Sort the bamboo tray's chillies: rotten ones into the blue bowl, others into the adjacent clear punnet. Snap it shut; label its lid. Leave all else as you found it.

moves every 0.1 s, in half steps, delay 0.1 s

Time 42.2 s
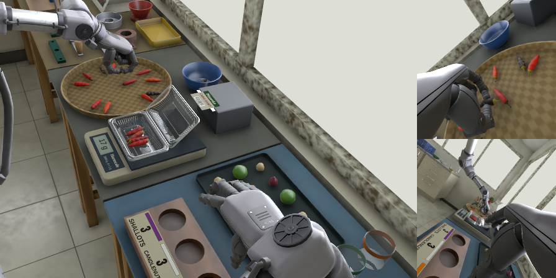C540 R513634354476586544459450576096t515488623i526605624m505606625r484606622l460602603e471611270 L442663515500600501412501452000t515466608i522444610m505456568r489460560l473462554e362590452

L503496500
L512478501t501496498i500505498m500499498r500499499l500499499
L529458501
L560452501r500499499l500499499
L592458501
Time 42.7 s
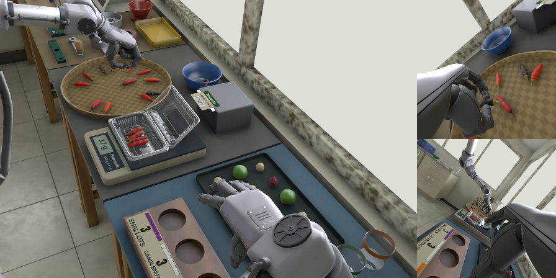C540 R513634354476586544459450576096t515488623i526605624m505606625r484606622l460602603e471611270 L449656515500600501412501452001t515466608i522445610m505455565r488459558l473461553e365591454

L615474500
L623490498
L623498498499500502500
L622500500
L624500501
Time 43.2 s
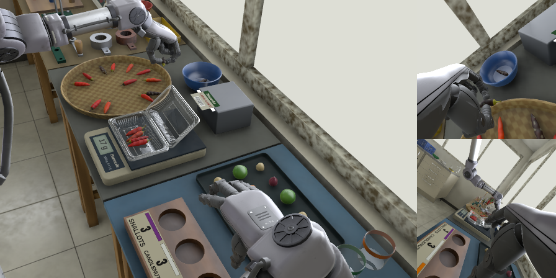C540 R513634354476587544459450576096t515488623i526605624m505606625r484606622l460602603e471611270 L481653515500600499412500452001t515466608i522445610m505455565r488458558l472461552e401605448

L616502501
L595518501
L567536498t501497499i500503498
L533548499t500499500i500501500
L507546500t500501500i500499500
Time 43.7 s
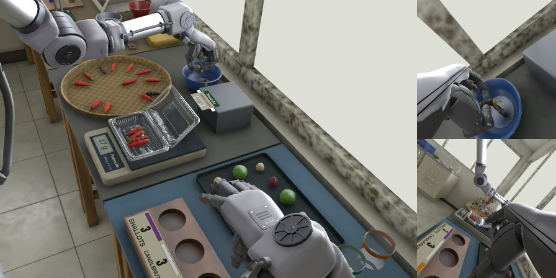C540 R513634354476587544459450576096t515488623i526605624m505606625r484606622l460602603e471611270 L503657515500600500412499452001t515466608i522445610m505455565r488458558l472461552e425602445

L497528500
Lt500501500
L497502500t500501500i500499500
Lt500503500i500497500
Lt501505500i501493500m500501503r500501502l500501502
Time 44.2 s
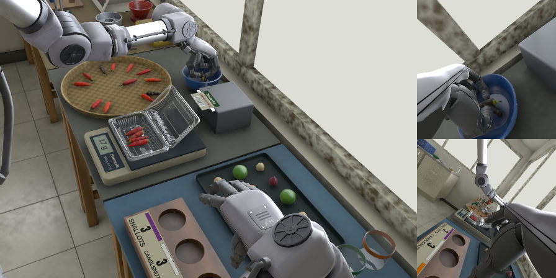C540 R513634354476586544459450576096t515488623i526605624m505606625r484606622l460602603e471611270 L503662515500600500412500452004t515468608i522442610m505455565r488458558l472461552e428601445

Lm500501505r500501505l500501504
Lt500501500m500501507r500501506l500501505
Lt500499500i500499499m500500506r500501505l500501504
Lm500500504r500501503l500501503
Lr500500502
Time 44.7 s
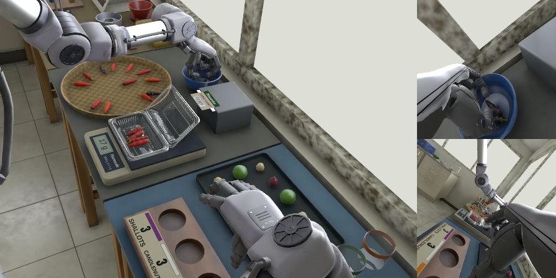C540 R513634354476586544459450576096t515488623i526605624m505606625r484606622l460602603e471611270 L503662515500600500412500452009t515471608i522437609m505456573r489460565l473462558e428601445

L500492500t500501500i500499500m500500501l500500501
L497468500t500501500r500500501
L482450502500504500500
L444454500500522500500
L406472495498542499500
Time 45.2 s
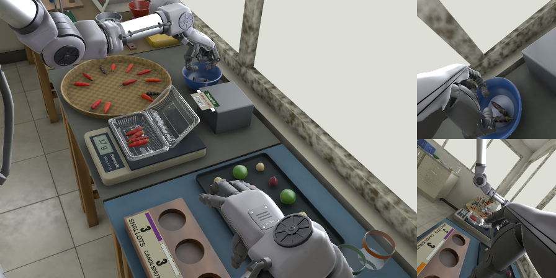C540 R513634354476586544459450576096t515488623i526605624m505606625r484606622l460602603e471611270 L498654515500600501410500457010t515472608i522436609m505456574r489460566l473462559e420603447

L380488494498554499500
L370500494500560500500
L370508494498562499500
L374516492497562500500
L377530494497562500500
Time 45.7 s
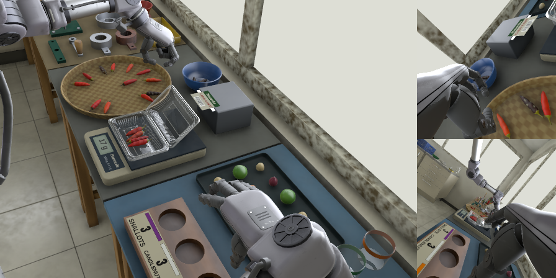C540 R513634354476586544459450576096t515488623i526605624m505606625r484606622l460602603e471611270 L464654513500600501401500510010t515472608i522436609m505456574r489460566l473462559e386595459

L391542495498556499500
L419542497498544499500
L450532499497528500500
L478516500497514500500
L493506500
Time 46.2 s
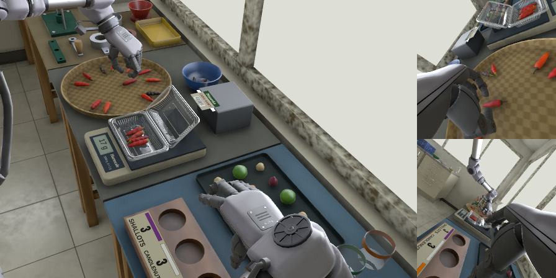C540 R513634354476586544459450576096t515488623i526605624m505606625r484606622l460602603e471611270 L446663512501600500410501543010t515472608i522436609m505456574r489460566l473462559e381590462

hold
hold
L511514495502500501500
L517528493t500498500i500501500
L516532491t500495500i500505500
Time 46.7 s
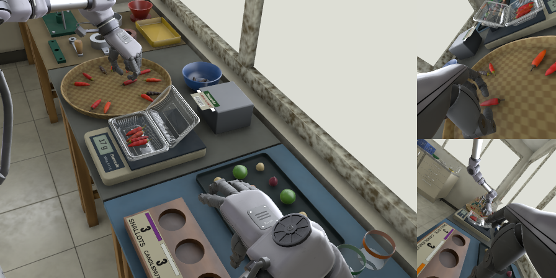C540 R513634354476586544459450576096t515488623i526605624m505606625r484606622l460602603e471611270 L447666511500600500410500544010t515471608i522436609m505456574r489460566l473462559e384592461

L507528497t500495500
L500516503i500505500
Lt500498500i500505500
Lt500498500i500505500
L498498499t500502500i500501500
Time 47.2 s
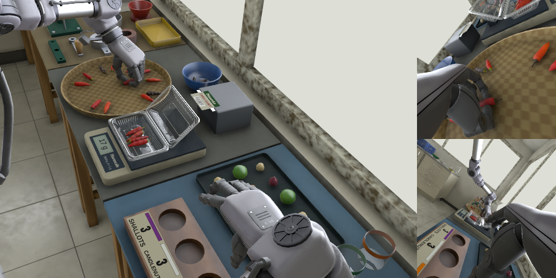C540 R513634354476586544459450576096t515488623i526605624m505606625r484606622l460602603e471611270 L448670511500600500410500544002t515466609i522443610m505456574r489460566l473462559e388594460

L498488499t500499499i500501499m500500499r500500499
L500474500t501497498i500503498m500500497r500500497l500500498
L500468500
L500470500t501496498i500504498m500500497r500500497l500500497
L500482500m500500497r500500497
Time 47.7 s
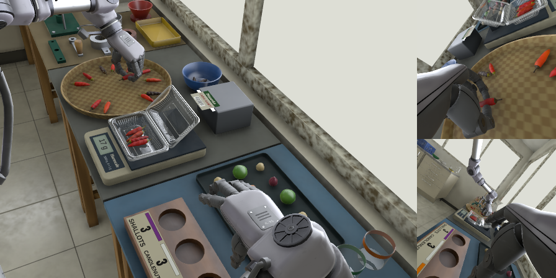C540 R513634354476586544459450576096t515488623i526605624m505606625r484606622l460602603e471611270 L448664511500600500410500544001t516466608i522444609m505456571r489460563l473462557e383592461

L500492500t500496499m500500497l500500498
Lm500500497r500500497l500500498
L500500500m500500497r500499497l500500498
L501498498i500504499m500500497l500499498
L502478490500502500500
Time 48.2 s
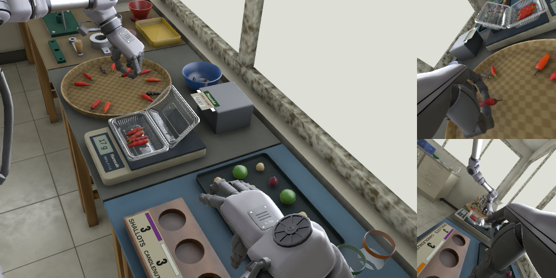C540 R513634354476586544459450576096t515488623i526605624m505606625r484606622l460602603e471611270 L448663510500600500410500544001t515466608i522444609m505456566r488459558l473462554e382591462

L502458472500504500500t501496499m500499498r500499499l500499499
L506454439500508500500
L513462404500512500500
L517478382497512500500
L517490378497512500500
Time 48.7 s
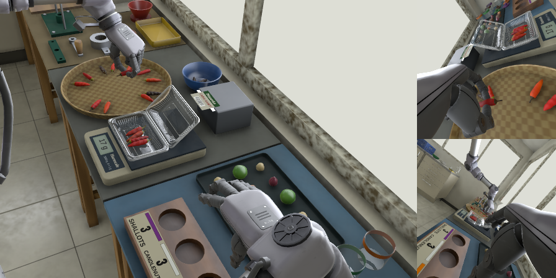C540 R513634354476586544459450576096t515488623i526605624m505606625r484606622l460602603e471611270 L451653492499600501414499551001t515466608i522444610m505455564r488458557l473461553e368587460

L522498378498512499500
L524500378498512499500
L532500378498512499500
L538500383500512500500
L544500384500512500500
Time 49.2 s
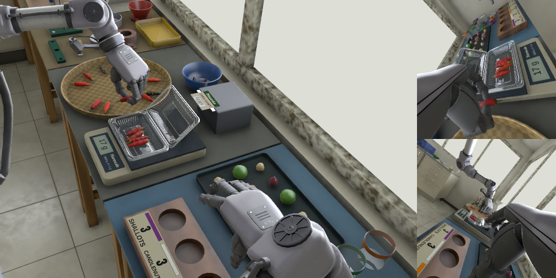C540 R513634354476586544459450576096t515488623i526605624m505606625r484606622l460602603e471611270 L458653459500600501420499560001t515466608i522444610m505455564r488458557l473461553e367601442

L548500387498512499500
L547500391497510500500
L542502398499510502500t501497499i500503498l500499499
L529514430t500499500i500501500l500499500
L513526468500504500500t500501500i500499500l500501500
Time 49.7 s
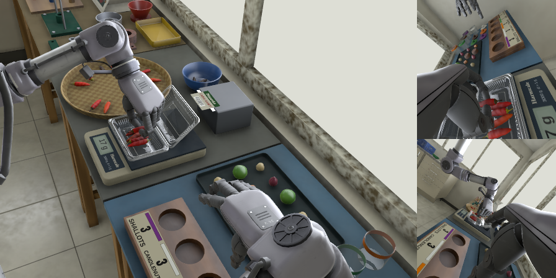C540 R513634353476587544459450576096t515488623i526605624m505606625r484606622l460602603e471611270 L470654432500600500426500567001t515466608i522444610m505455564r488458557l472460552e387618409

L500520493l500501501
Lt500501500i500499500
L500502500t500501500i500499500
Lt500503500i500497500
Lt500505500i500494500m500501503r500501503l500500502
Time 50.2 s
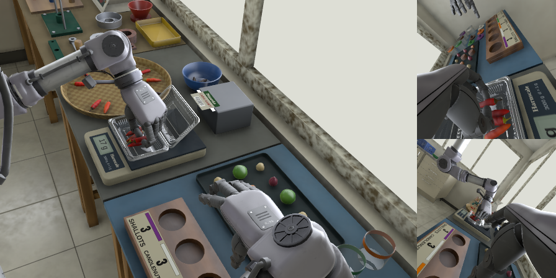C540 R513634354476586544459450576096t515488623i526605624m505606625r484606622l460602603e471611270 L470657431500600500426500568004t515468609i522442610m505455564r488458557l473461553e388618406

Lt500503500m500501506r500501505l500501504
Lm500501507r500501506l500501504
Lt501499500i500500499m500500506r500501505l500501504
L498486510t501501500i500499499m500500504
L493470524r500500502
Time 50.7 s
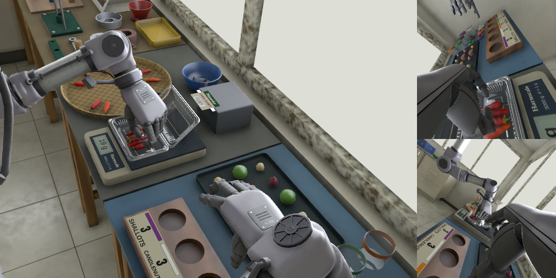C540 R513634354476586544459450576096t515488623i526605624m505606625r484606622l460602603e471611270 L470655432500600500426500568009t515471609i522437609m505456573r489460565l473463559e387618408

L478472556500502500500t500501500
L464488587500504500500m500500501
L454500612499504502500
L450502616499504502500
L461502612
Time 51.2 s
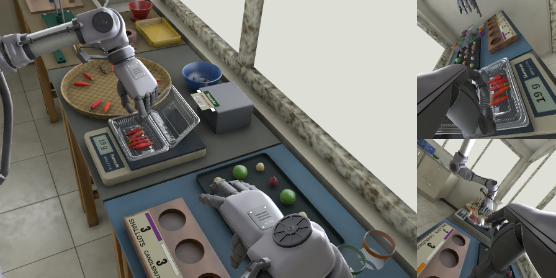C540 R513634354476586544459450576096t515488623i526605624m505606625r484606622l460602603e471611270 L461652452499600500428499570011t516472609i522436609m505457574r489460566l473463559e376609432

L471504614501504498500
L495506616501504498500
L518510617500504500500
L534524612500504500500
L540538606
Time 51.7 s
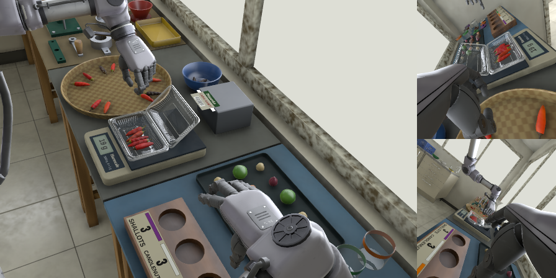C540 R513634354476586544459450576096t515488623i526605624m505606625r484606622l460602603e471611270 L460655486500600499431500572011t516472609i522436609m505457574r489460566l473463559e384598455

L532544583502504501500
L523540558
L514528529
L506512509502502501500
hold
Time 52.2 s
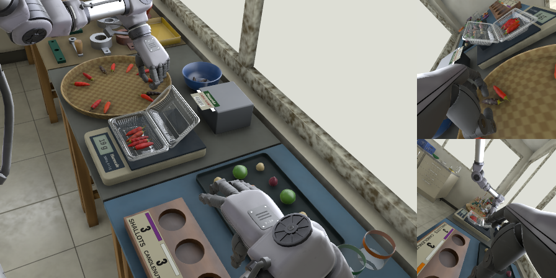C540 R513634354476586544459450576096t515488623i526605624m505606625r484606622l460602603e471611270 L465663500500600499432501573011t516472609i522436609m505457574r489460566l473463559e404597458

hold
L509514487
L517528480503500500500t500498500i500501500
L513534485t500494500i500505500
L505530493t500495500
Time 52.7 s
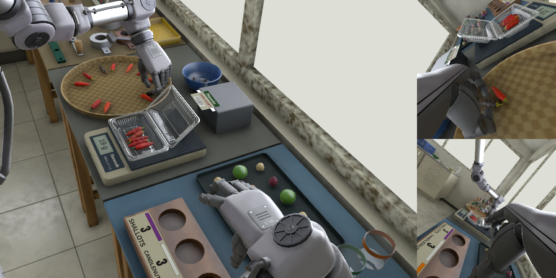C540 R513634354476587544459450576096t515488623i526605624m505606625r484606622l460602603e471611270 L467668497500600500432500574008t516470609i522437609m505457574r489460566l473463559e407599456

Li500505500
L499504502t500498500i500505500
Lt500498500i500505500
L500498500t500502500i500501500
L501488498t500500499i500501499m500500499r500500499
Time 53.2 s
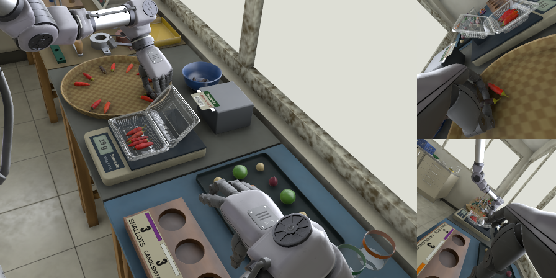C540 R513634354476586544459450576096t515488623i526605624m505606625r484606622l460602603e471611270 L467670498500600501432499574001t516466609i522444610m505457574r489460566l473463559e408599455

L500474500t501497498i500502498m500500497r500500497l500500498
L500468500t501495498i500504498
L499470502t500496499m500500497r500500497l500500497
L500482500i500504499m500500497r500500497
Lm500500497l500500498
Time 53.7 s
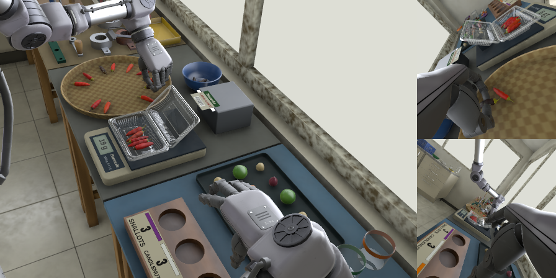C540 R513634354476586544459450576096t515488623i526605624m505606625r484606622l460602603e471611270 L467663498500600501432499574000t515466608i522445609m505456570r489460562l473463556e404598456

Lt501496499m500500497r500500497l500500498
L500500500i500504498m500500497l500499498
L502496501
L511476505501490498500m500499498r500499499l500499499
L528454512505480493500
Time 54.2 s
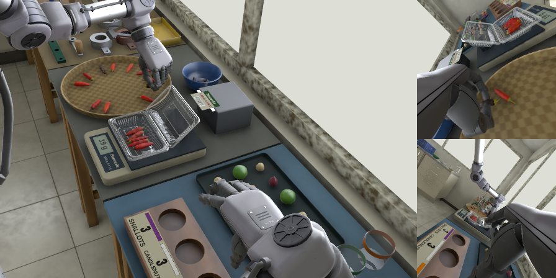C540 R513634354476586544459450576096t515488623i526605624m505606625r484606622l460602603e471611270 L468662498500600501432499573000t515465608i522445609m505456566r489460559l473462554e404598456

L560452530510468490500
L592462543511458488500m500500499r500499499l500499499
L617476553512454486500
L619494554513456485500
L602516547512462486500
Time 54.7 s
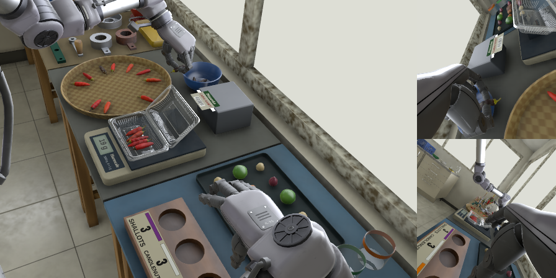C540 R513634354476587544459450576096t515488623i526605624m505606625r484606622l460602603e471611270 L490652508508599511411502546000t515465608i522445609m505456565r488458557l472461553e411597456

L576534534509472491500t501497499
L540548516508484496500t500499500i500501500
L514550505t500501500i500499500
L500536500
Lt500501500i500499500
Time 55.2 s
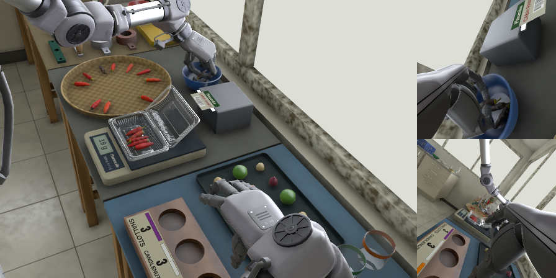C540 R513634354476586544459450576096t515488623i526605624m505606625r484606622l460602603e471611270 L503662515511598518405505530002t515467609i522444610m505456565r488458557l472461552e429594454

Lt500501500i500499500
Lt500503500i500497500
Lt500505500i500494500m500501503r500501503l500501502
Lt500503500m500501506r500501505l500501504
Lm500500506r500501506l500501505
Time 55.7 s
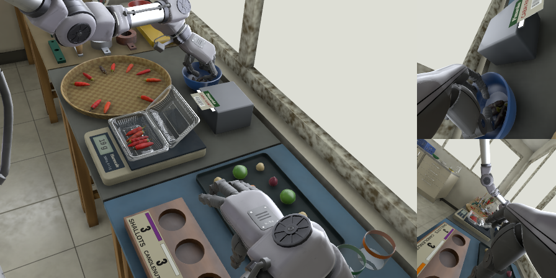C540 R513634354476586544459450576096t515488623i526605624m505606625r484606622l460602603e471611270 L503663515511598519405505530008t515471608i522438610m505457568r488459560l473461554e430593454

L498492499m500500506r500501505l500501504
L497466498t500501500i500498500r500501504l500501503
L486448495499508502500
L461452482497526505500m500500501
L437470468494546508500m500500501
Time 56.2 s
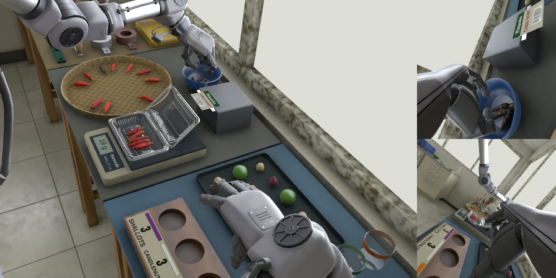C540 R513634354476586544459450576096t515488623i526605624m505606625r484606622l460602603e471611270 L499654513511598517408504538010t515472608i522436610m505457573r489460566l473463559e423596455

L421490459493560510500
L415504458492568511500
L413512456491570513500
L416518456492570514500
L419532455492572514500
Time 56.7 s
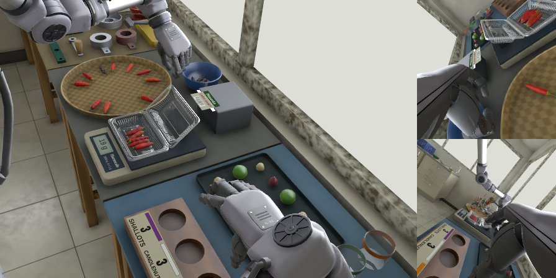C540 R513634354476586544459450576096t515488623i526605624m505606625r484606622l460602603e471611270 L479654502508599507440499580011t515472609i522436610m505457574r489460566l473463559e415595458

L427540458491568513500
L442540467492556511500
L460532477494540508500
L481516489497520505500
hold
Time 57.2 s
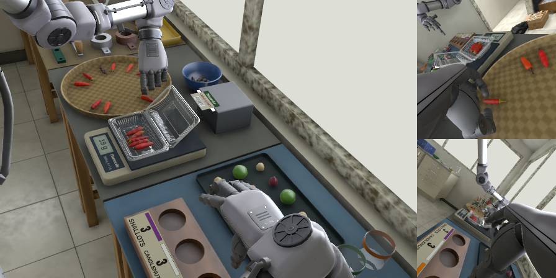C540 R513634354476586544459450576096t515488623i526605624m505606625r484606622l460602603e471611270 L463663493500600499486501599011t515472609i522436610m505457574r489460566l473463559e419596456

hold
hold
L503516485
L504530476502500501500t501498500i500502500
L504534481t501495500i500505500
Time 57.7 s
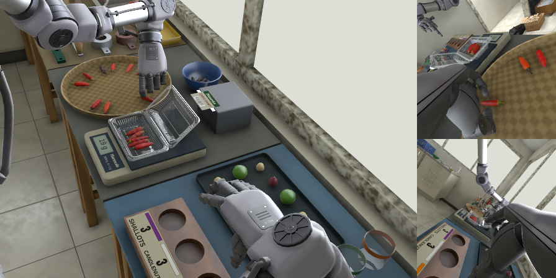C540 R513634354476586544459450576096t515488623i526605624m505606625r484606622l460602603e471611270 L464665492500600499486501599011t515472609i522436610m505457574r489460566l473463559e419597455

L502530494i499505500
L502516501i500505500
L502504501t500498500i500505500
Lt500498500i500505500
L498498499t500502500i500503500
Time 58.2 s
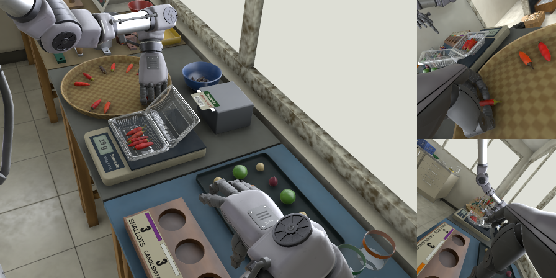C540 R513634354476586544459450576096t515488623i526605624m505606625r484606622l460602603e471611270 L464670490499600500486500599002t516467609i522443610m505457574r489460566l473463559e422598453

L500488500t500499499i500502499m500500499
L499476502t500497497i500503497m500500497r500500497l500500498
L499468502t500496498
L500470500t501495498i500504498m500500497r500500497l500500497
L500480500t501495499m500500497r500500497
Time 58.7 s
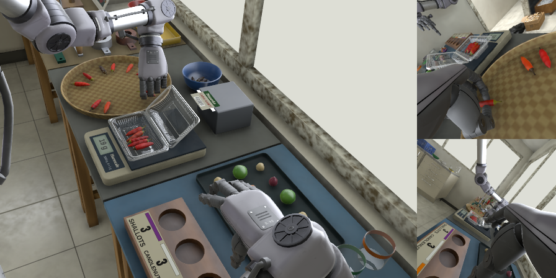C540 R513634354476586544459450576096t515488623i526605624m505606625r484606622l460602603e471611270 L464664490499600500486500599001t516466607i522445609m505457571r489460563l473463557e418598453

Lm500500497l500500498
L500500500m500500497r500500497l500500498
Lm500500497r500499497l500500498
L500496497500498500500
L495476489501488498500m500499498l500499499
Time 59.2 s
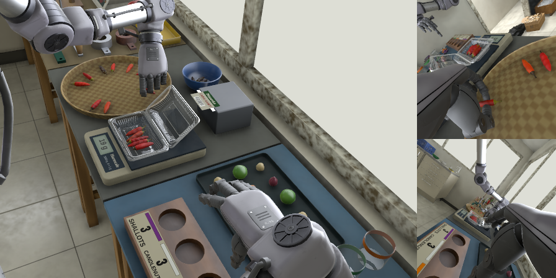C540 R513634354476586544459450576096t515488623i526605624m505606625r484606622l460602603e471611270 L464663490499600500486500599000t516466608i522445609m505456567r488459559l473463554e417598454

L486458475501478498500m500499498r500499499l500499499
L469456447500466500500
L460464418498458499500
L465476390497452498500l500499499
L483490374497450498500
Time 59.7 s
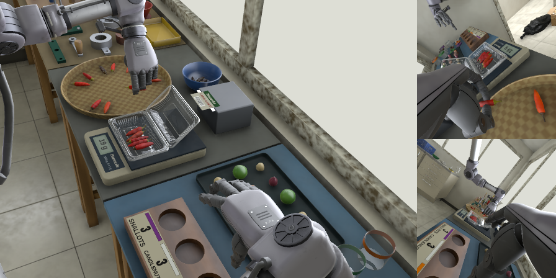C540 R513634354476586544459450576096t515488623i526605624m505606625r484606622l460602603e471611270 L457653474500600502455498589001t516466608i522445609m505456564r488458557l473461553e384601451

L508496366497448498500
L529502369497450498500t501497499
L528514405497464498500t500499499i500502499
L516530453498482499500t500501500i500499500
L506526487
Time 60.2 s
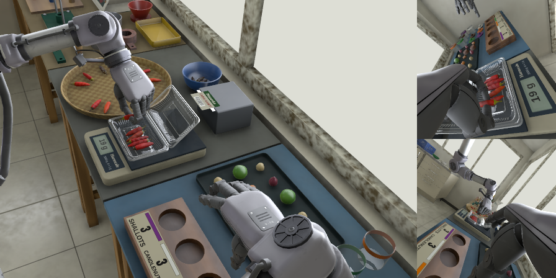C540 R513634353476587544459450576096t515488623i526605624m505606625r484606622l460602603e471611270 L461656446500600500427500568002t516467608i522445609m505456564r488458557l472461552e374610429

L501512498500498500500i500499500
L500502500t500501500i500499500
Lt500502500i500498500
Lt500505500i500494500m500500502r500500501l500501501
Lt500504500m500501505r500501505l500501504
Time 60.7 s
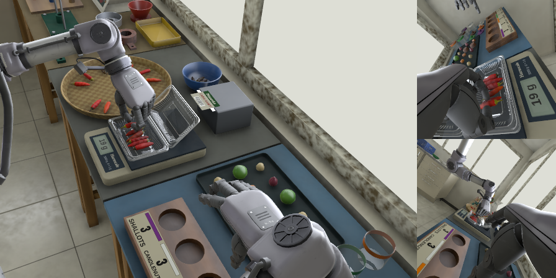C540 R513634354476586544459450576096t515488623i526605624m505606625r484606622l460602603e471611270 L461657446500600500426500567006t516469608i522441609m505456565r488458558l473461552e374611428

Lt500501500m500501507r500501505l500501505
L497490505t500500501i500498500m500500506r500501505l500501505
L488470514500502500500t500501500i500498500m500500504r500501504
L469464537501504498500t500501500m500500503l500500502
L443480570500508500500r500500502
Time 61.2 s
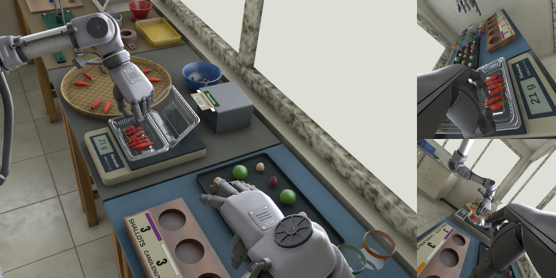C540 R513634353476586544459450576096t515488623i526605624m505606625r484606622l460602603e471611270 L459652450501600500427500568010t515472608i522436610m505457573r489460565l473463559e369605436

L423498595500512500500l500500501
L417504605500514500500
L420504600500512500500
L421504599500512500500
L419506602500514500500
